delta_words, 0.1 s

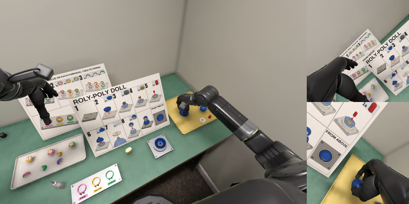R 157 594 482, 0 100 -1, -46 1 89, 11, tips 15 27 123, 16 63 124, 6 44 74, -10 40 65, -21 39 59. L -327 332 284, 0 100 0, 32 0 -95, 96, tips 15 12 123, 21 -106 124, 4 -106 125, -13 -107 122, -28 -104 102. Base. Camera 674, 0 74 67, 100 0 0

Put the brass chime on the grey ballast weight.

R right 2 down 1 away 56 tipaway 0 open 5t500497501i499505501m500500501r500500500l500500501 L right 0 tipaway 0 B500500500
